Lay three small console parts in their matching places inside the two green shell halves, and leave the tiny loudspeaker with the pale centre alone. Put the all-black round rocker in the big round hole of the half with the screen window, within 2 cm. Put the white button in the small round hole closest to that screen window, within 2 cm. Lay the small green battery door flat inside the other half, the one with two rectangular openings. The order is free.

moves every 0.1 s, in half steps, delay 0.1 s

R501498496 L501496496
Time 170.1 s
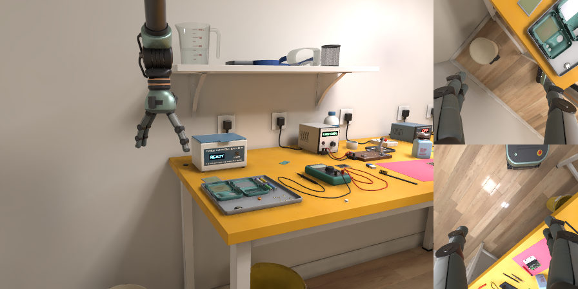C513 R714531414500600500409500541126t500425646i512574647m488574647e683489343 L465545439500600500591500459126t500575645i512426647m488426647e484431385

hold
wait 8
R501504498 L501500496e501502502
R501516498e499516502 L501512496e501514502
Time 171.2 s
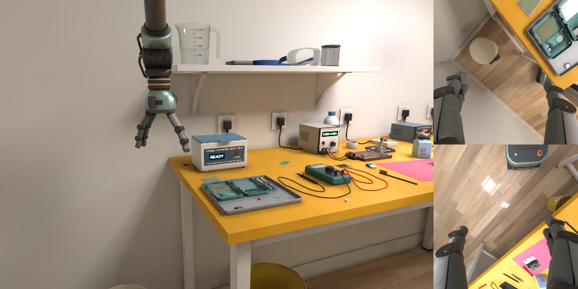C513 R714531414500600500409500541126t500425646i512574647m488574647e683489343 L465545439500600500591500459126t500575645i512426647m488426647e484431384

R501524498e499526502 L501522496e500526500
R501522498e499524502 L503522497e500526500
R501512498e499514502 L501510498e500514500
Le500504500
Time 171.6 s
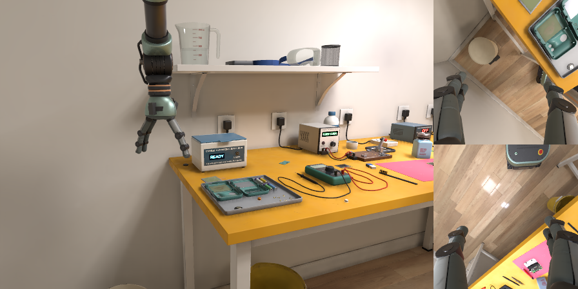C513 R714536414500600500409500541126t500425646i512574647m488574647e683494343 L465550438500600500591500459126t500575645i512426647m488426647e484436385

hold
hold
hold
L512506480498506499500t500497500i500504500m500504500
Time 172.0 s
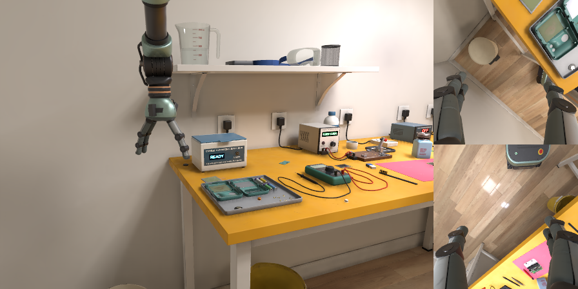C513 R714536414500600500409500541126t500425646i512574647m488574647e683494343 L465550439500600500591500459126t500575645i512426647m488426647e484436385

L523518467495514496500t500488500i500512500m500512500
L539528455489520493500t500488500i500512500m500512500
R501498496 L554532446488524491500t500489500i500511500m500511500
L563532443488530491500t500493500i500511500m500511500
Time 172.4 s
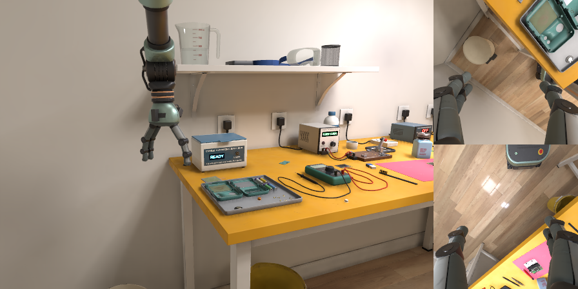C513 R714536414500600500409500541126t500425646i512574647m488574647e683494343 L470555433502600495587496452112t500566646i512436647m488436647e484439382

L570530442487532488500t500494500i500511500m500511500
L577528446487534488500t500495500i500511500m500511500
L575524452489534489500t500494500i500511500m500511500
L577522454491534487500t500493499i500511495m500511495
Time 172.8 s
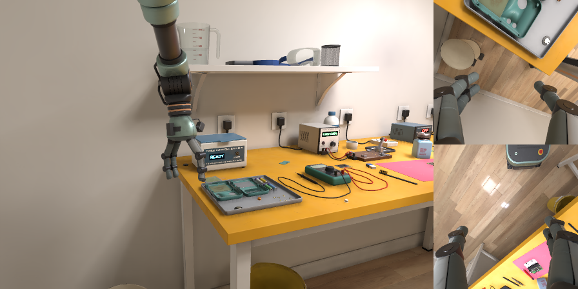C513 R714536414500600500409500541126t500425646i512574647m488574647e683494343 L485562421508598484573483434092t500558646i512448647m488448647e483446376

L576520458495534488500t500492499i500511491m500511491
L574516462496536491500t500491500i500513485m500513485
L575512468496536491500t500491497i500512488m500512488
L573512474499534489500t500491493i500511492m500511492
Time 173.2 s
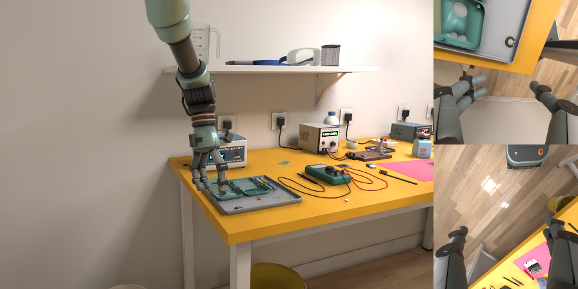C513 R714536414500600500409500541126t500425646i512574647m488574647e683494343 L502567412511597477551475418069t500549645i512463639m488463639e485455369

L574512481503536490500t500491490i500510497m500510497
L574510487504536493500t500488487i500506499m500506499
L574508493506536493500t500489490i500506500m500506500
L575506500510534494500t500491494i500505500m500505500
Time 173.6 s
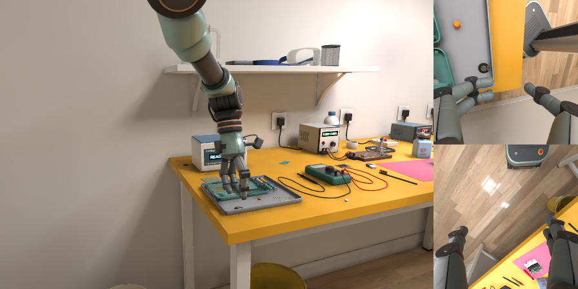C513 R714536414500600500409500541126t500425646i512574647m488574647e683494343 L518570408511596475525473407044t500536636i512475631m488475631e489466363

L575506506512534495500t500494498i500505500m500505500
L577506515514534495500t500495500
L581504522515534498500t500494500
L585502529516534500500t500496499i500501499m500501499
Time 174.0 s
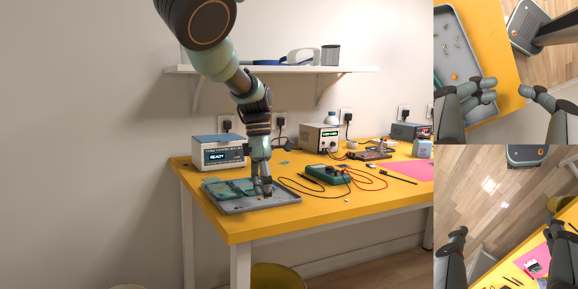C513 R714536414500600500409500541126t500425646i512574647m488574647e683494343 L534572410508598480498480402029t500527630i512480631m488480631e498478358

L588502534518534501500t500495498i500503499m500503499
L593502540518532501500t500500499i500501500m500501500
L596500543516530502500t500497499i500503499m500503499
L601500542514528502500t500498501i500499500m500499500
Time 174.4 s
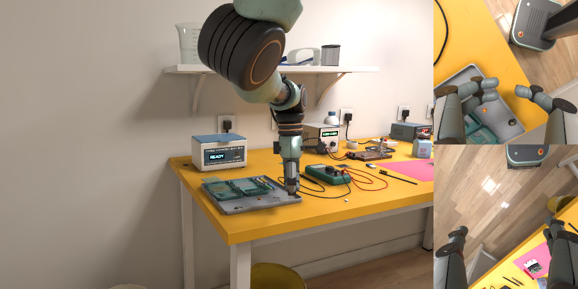C513 R714536414500600500409500541126t500425646i512574647m488574647e683494343 L553573418505600491474493404022t500522628i512482630m488482630e516493354

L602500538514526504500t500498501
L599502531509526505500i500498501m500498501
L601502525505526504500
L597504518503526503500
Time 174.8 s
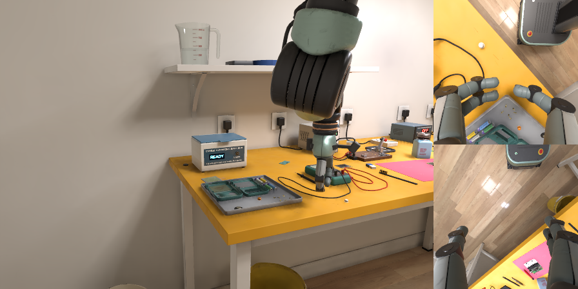C513 R714536414500600500409500541126t500425646i512574647m488574647e683494343 L575573427501600499454500411021t500520629i512482630m488482630e542503356

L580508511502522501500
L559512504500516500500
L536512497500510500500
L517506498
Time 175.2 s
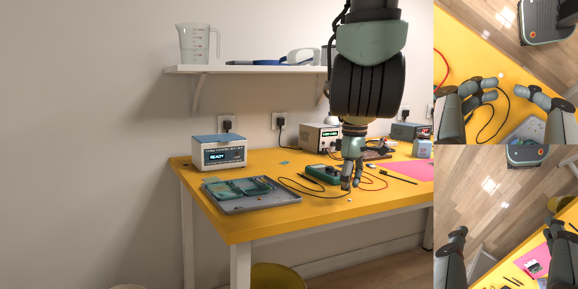C513 R715537414500600500409500541126t500425646i512574647m488574647e683494343 L593575430500600500440500420022t500520630i512481631m488481631e560505358

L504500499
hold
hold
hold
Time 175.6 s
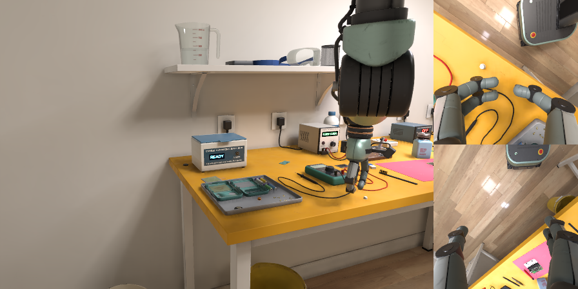C513 R714536414500600500409500541126t500425646i512574647m488574647e683494343 L595576430500600500439500421022t500520630i512481631m488481631e563505358

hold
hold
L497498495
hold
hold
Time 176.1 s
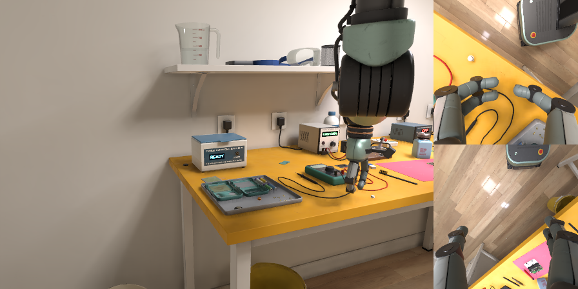C513 R715536414500600500409500541126t500425646i512574647m488574647e683494343 L595576430500600500439500421022t500520630i512481631m488481631e563505358

hold
L511494505499500498500
L526490511497500497500
L543490516495500495500
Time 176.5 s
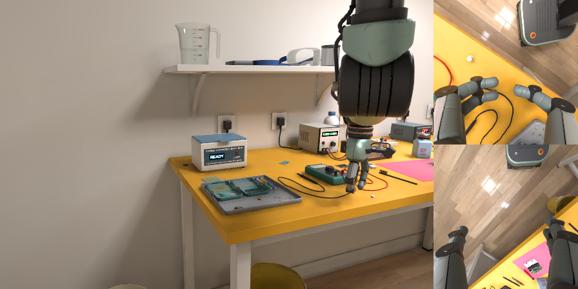C513 R714536414500600500409500541126t500425646i512574647m488574647e683494343 L595576430500600500439500421022t500520630i512481631m488481631e563505359

L554494521496500493500
L557496520496500493500
L555498517495500495500
L541502511495500495500
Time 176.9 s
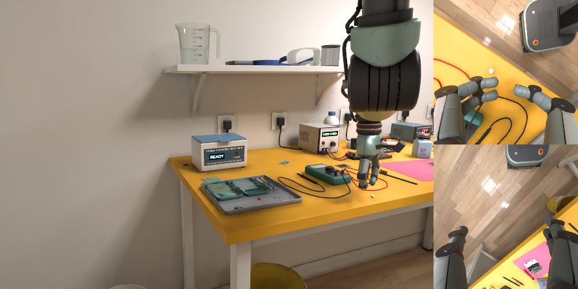C513 R715536414500600500409500541126t500425646i512574647m488574647e683494343 L607575434505600496439500421022t500520630i512481631m488481631e570503365

L528504505
L512502501
hold
hold
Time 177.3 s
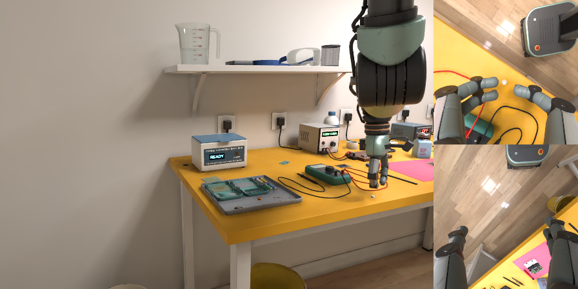C513 R715536414500600500409500541126t500425646i512574647m488574647e683494343 L614576436508600494439500421022t500520630i512481631m488481631e575502370

L498500499
L500504500
L502506501
L502508499
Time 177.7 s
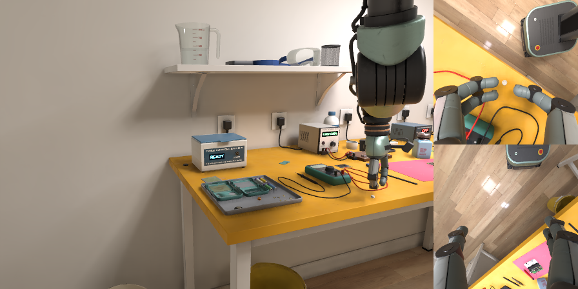C513 R714536414500600500409500541126t500425646i512574647m488574647e683494343 L614576436508600494439500421022t500520630i512481631m488481631e575502370

L502508499
L504508499501500498500
L504508499
L502508499
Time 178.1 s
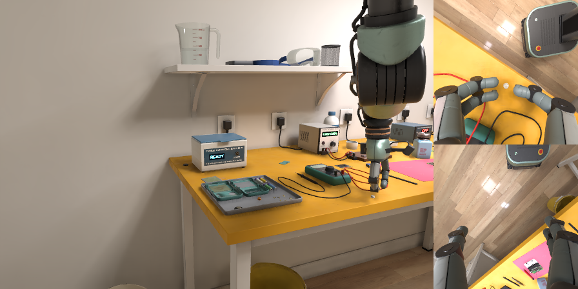C513 R715536414500600500409500541126t500425646i512574647m488574647e683494343 L615579437508599494439500421022t500520630i512481631m488481631e575501371

L502508499
L502508499
L502508499500502500500
L504508499
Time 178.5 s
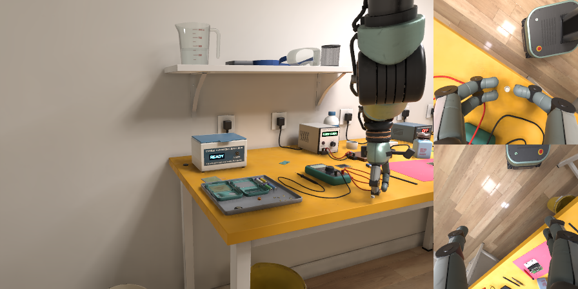C513 R715536414500600500409500541126t500425646i512574647m488574647e683494343 L616581437508599494439500421022t500520630i512481631m488481631e576501372

L504508499
L500508500
L496508499
L496506501
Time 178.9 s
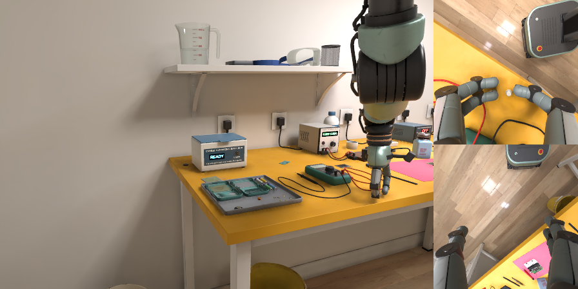C513 R715536414500600500409500541126t500425646i512574647m488574647e683494343 L616583437508599494438500421022t500520630i512481631m488481631e576501373

L496506501
L496506501
L496506501
L499498498
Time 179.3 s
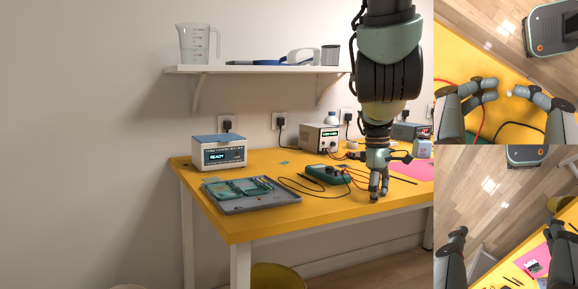C513 R715536414500600500409500541126t500425646i512574647m488574647e683494343 L616585437508599494438500421021t500520630i512481631m488482630e576500374

hold
hold
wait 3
Lm500499501
L495498496
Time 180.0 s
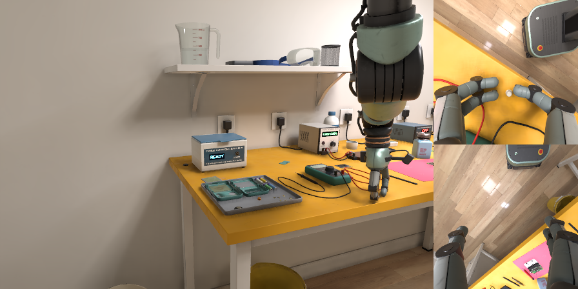C513 R715536414500600500409500541126t500425646i512574647m488574647e683494343 L616585437508599494438500421021t500520629i512481631m488482630e576501374

L490496497
L488496497m500499500
L493500496
L497504497
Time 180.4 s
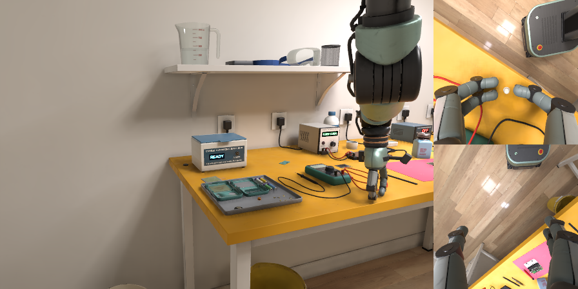C513 R715536414500600500409500541126t500425646i512574647m488574647e683494343 L614584437508599494438500421022t500520629i512481631m488481631e575501373

hold
L499498498m500500501
Lm500500501
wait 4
Lt500497500i500503500m500503500
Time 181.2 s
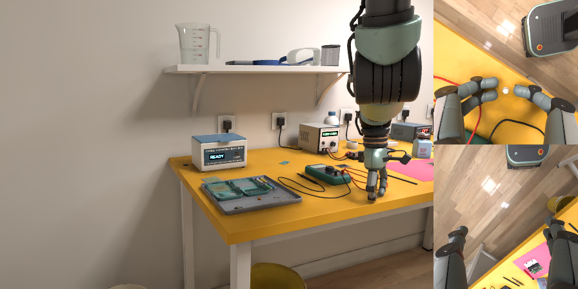C513 R715536414500600500409500541126t500425646i512574647m488574647e683494343 L614585437508599494438500421022t500520630i512481631m488481630e575501373

Lt500495500i500505500m500505500
Li500505500
Lt500496500i500505500m500505500
Lt500497500i500505500m500505500
Lt500497500i500505500m500505500
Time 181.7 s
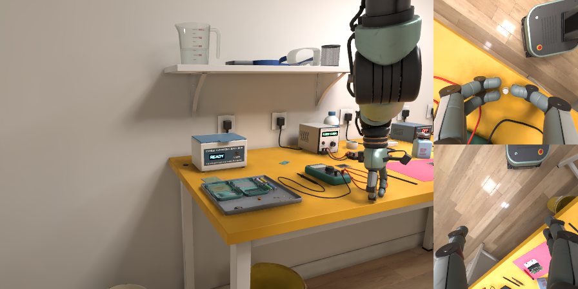C513 R715536414500600500409500541126t500425646i512574647m488574647e683494343 L614585437508599494438500421012t500515630i512486631m488485630e575501373

Lt500497500i500505500m500505501
Lt500496500i500505500m500505501
Lt500496500i500505500m500505500
Lt500500499i500501499m500501499
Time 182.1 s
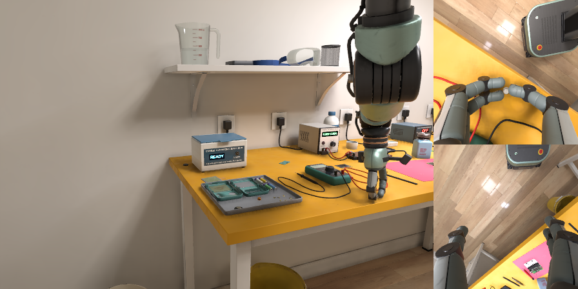C513 R715536414500600500409500541126t500425646i512574647m488574647e683494343 L614585437508599494438500421004t500513630i512492631m488490631e575501373

Lt500498497i500501498m500502498
hold
Lt500496497i500502499m500504498
L500500500
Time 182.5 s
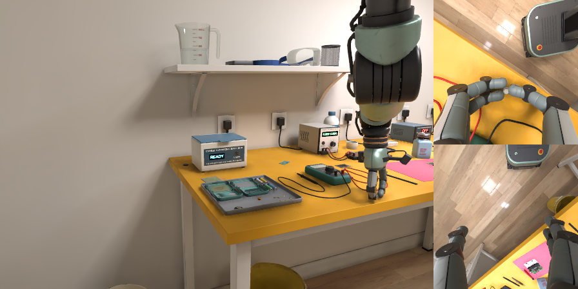C513 R715536414500600500409500541126t500425646i512574647m488574647e683494343 L614585437508599494438500421003t500513629i512494629m488490631e575501373

Lt500496499
hold
L499500498
hold
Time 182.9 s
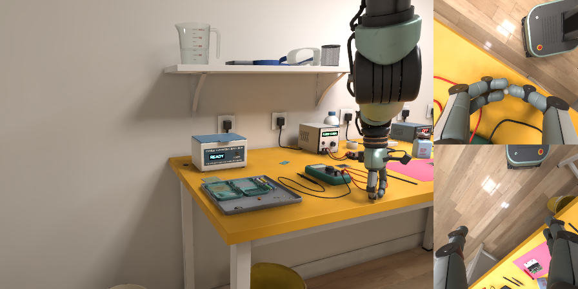C513 R714536414500600500409500541126t500425646i512574647m488574647e683494343 L614585437508599494438500421002t500512630i512495629m488490631e575501373

hold
L499490498
L496482499
L485474502500496500500
L465470505500492500500
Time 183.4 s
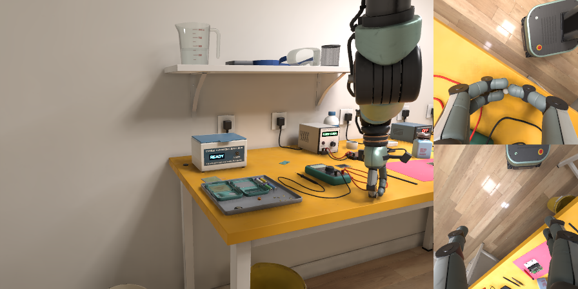C513 R715536414500600500409500541126t500425646i512574647m488574647e683494343 L614583437508599494438500421002t500512630i512496629m488490631e575501372

L434470507499486502500
L405474507499482502500
L393482504499482502500
L390486501499484502500
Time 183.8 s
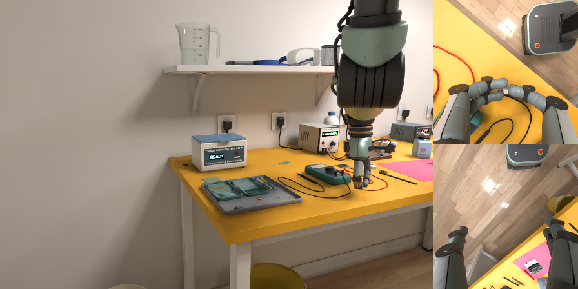C513 R715536414500600500409500541126t500425646i512574647m488574647e683494343 L601577439508600495446500416002t500512630i512496629m488490631e564503370

L389488497499486502500
L394490494499488502500
L392490492499488504500
L393490490499490504500
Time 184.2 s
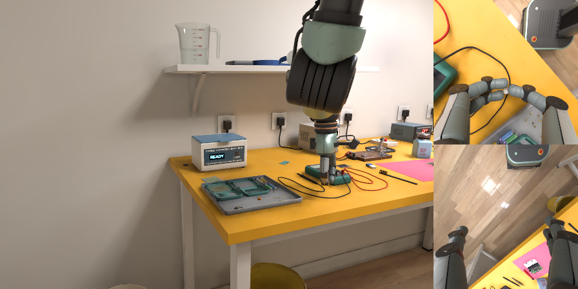C513 R714536414500600500409500541126t500425646i512574647m488574647e683494343 L577575439507600495456499410002t500512630i512496629m488490631e544503368

L393490490498490501500
L393492490498490501500
L394492492497488503500
L394494494497488503500
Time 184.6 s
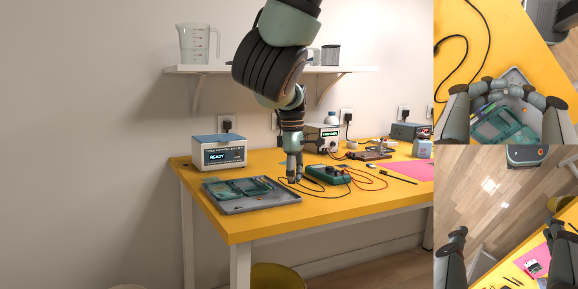C513 R714536414500600500409500541126t500425646i512574647m488574647e683494343 L553573437506600494463497407002t500512630i512496629m488490631e523496368

L395496498499488502500
L394496502501486502500
L396500509503484505500
L397504513505484505500
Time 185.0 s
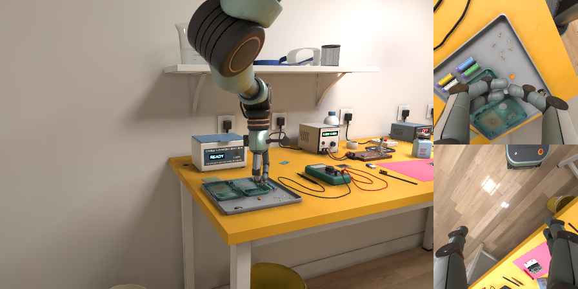C513 R714536414500600500409500541126t500425646i512574647m488574647e683494343 L530572437504600494472495404002t500512630i512496629m488490631e506485369

L410508513507486504500
L422512512507488504500
L442516507505490504500
L464516503503494503500
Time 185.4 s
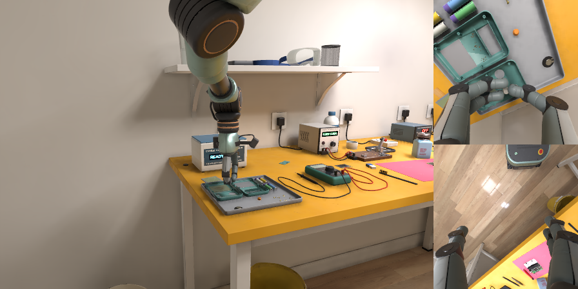C513 R714536414500600500409500541126t500425646i512574647m488574647e683494343 L509575440502600498483498401002t500512630i512496629m488490631e500478372

L485510500
hold
L502498499502500501500
hold
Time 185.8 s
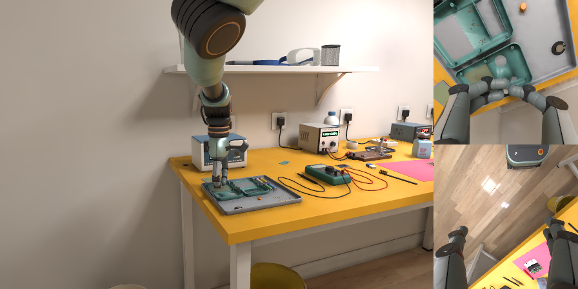C513 R714536414500600500409500541126t500425646i512574647m488574647e683494343 L504577441501600499486499401002t500512630i512496629m488490631e501478373

hold
hold
hold
L503496497
hold
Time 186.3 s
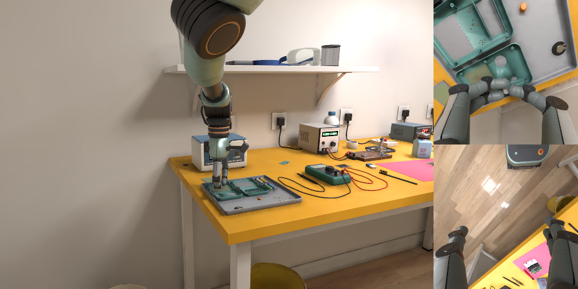C513 R714536414500600500409500541126t500425646i512574647m488574647e683494343 L505577441501600500486500401002t500512630i512496629m488490631e501478372

hold
L501496498
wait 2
L501510496
L502520494499498502500
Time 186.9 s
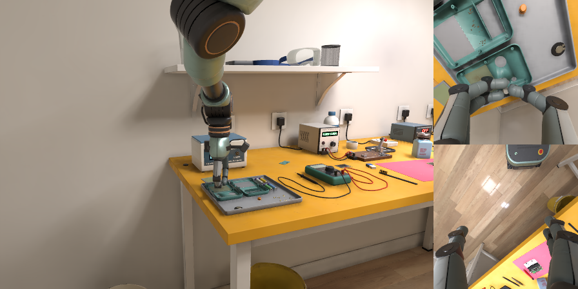C513 R714536414500600500409500541126t500425646i512574647m488574647e683494343 L505577441500600500486500401002t500512630i512496629m488490631e501478372

L502520494
L502514494
L501506496
L501502498
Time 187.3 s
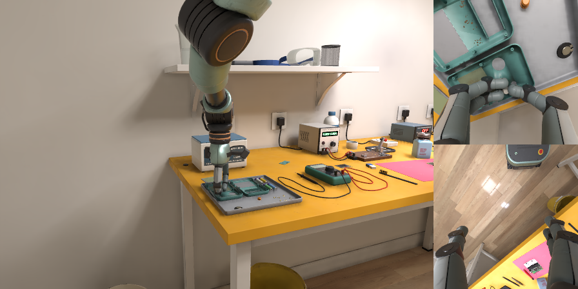C513 R714536414500600500409500541126t500425646i512574647m488574647e683494343 L505582440500600499487499401002t500512630i512496629m488490631e504481372

L501500498
Lm500506497
hold
hold
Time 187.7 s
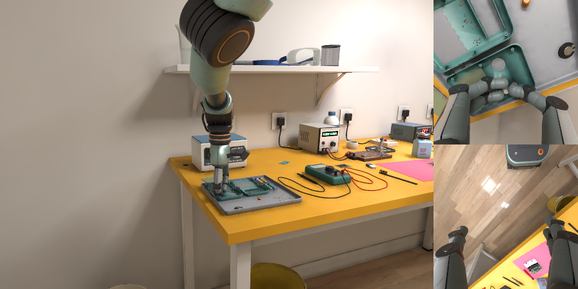C513 R714536414500600500409500541126t500425646i512574647m488574647e683494343 L505582441500600500487499401002t500512630i512496629m488490631e504482373

L501496498t500499499m500503498
L501494498t500500499m500500501
L501488498t500502500i500498500m500498500
L502482499502500501500t500503500i500497500m500497500
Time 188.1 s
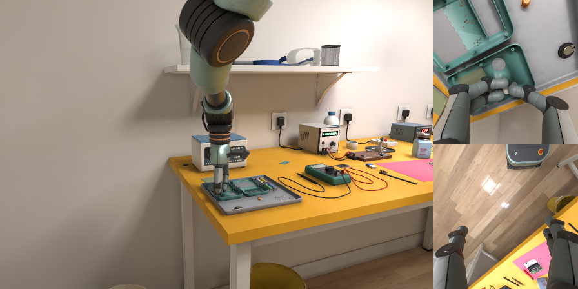C513 R714536414500600500409500541126t500425646i512574647m488574647e683494343 L505582441500600499487499401002t500512630i512496629m488490631e504482373

L506470508504496501500t500504500i500492500m500495499
L513460520504490499500i500492501
L530456543507480498500t500501500
L546456566511470497500i500496501m500499500
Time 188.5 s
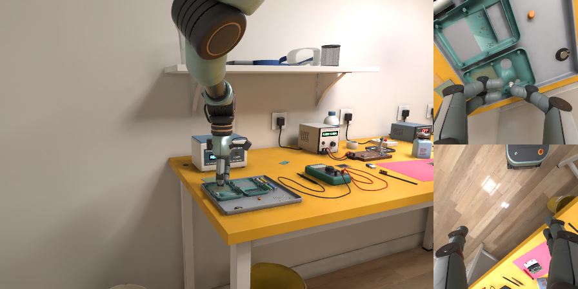C513 R714536414500600500409500541126t500425646i512574647m488574647e683494343 L507575444500600502492502400011t500516630i512489629m488486631e501479372

L554456577514466495500i500498501
L554458577514466495500
L552456574514466495500
L551454572514466493500
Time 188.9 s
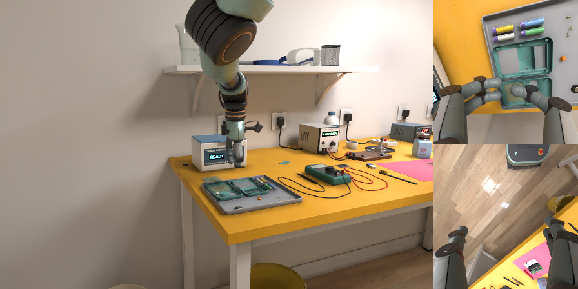C513 R714536414500600500409500541126t500425646i512574647m488574647e683494343 L518566461501599512518511402013t500516630i512486630m488485631e506481379

L553452570514466493500
L553448570512466493500
L554444569513466491500
L552442568513466491500
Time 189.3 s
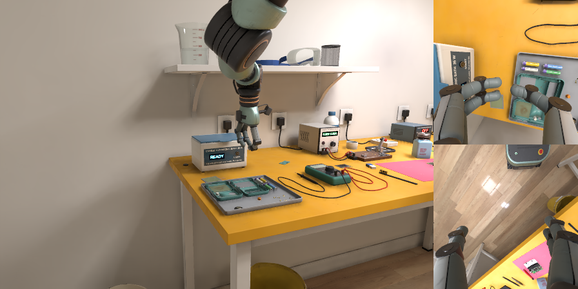C513 R714536414500600500409500541126t500425646i512574647m488574647e683494343 L529556478502598522543519412013t500516630i512486630m488485631e514484387

L551440566513466491500
L549436565513468489500
L549430563514468487500
L550426559514466487500
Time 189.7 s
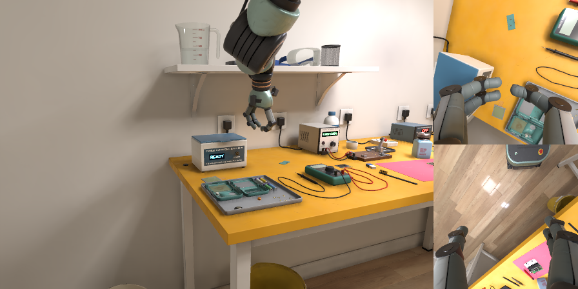C513 R714536414500600500409500541126t500425646i512574647m488574647e683494343 L540543493503595531565522427013t500516630i512486630m488485631e522484395

L549424557514466487500
L546422552514468487500
L539426546511472489500
L534434536509476488500
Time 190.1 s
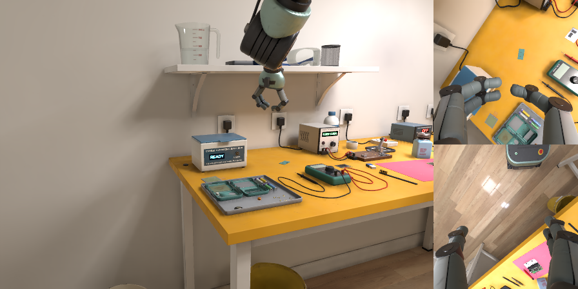C513 R714536414500600500409500541126t500425646i512574647m488574647e683494343 L551527506503591541583521448013t500516630i512486630m488485631e531482403

L524448527509482490500
L515466514505488495500
L509478506503494497500
hold
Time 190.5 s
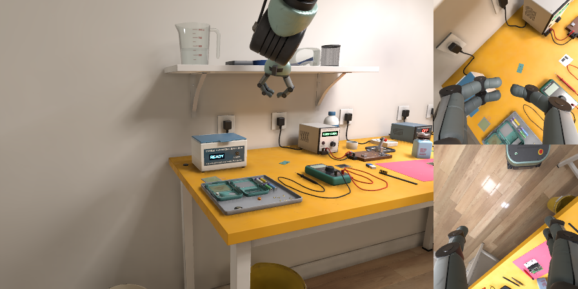C513 R714536414500600500409500541126t500425646i512574647m488574647e683494343 L555517512503589546590518460013t500516630i512486630m488485631e536480408

hold
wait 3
L499498496
hold
hold
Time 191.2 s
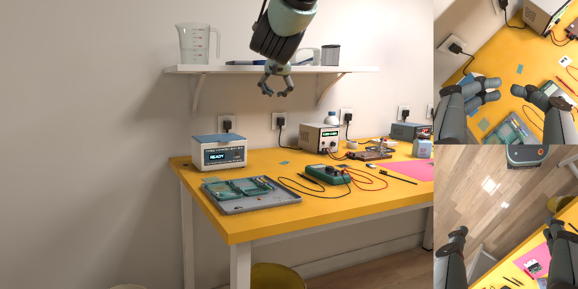C513 R714536414500600500409500541126t500425646i512574647m488574647e683494343 L555517512504589546590517460013t500516630i512486630m488485631e536480408

hold
R501500498 L501500496
R501508498e501508502 L501508496e505510504
R501520496e501520502 L501518496e505522504
R499532496e501532502 L501528498e505532504
R501538498e501536502 L501536498e505538504
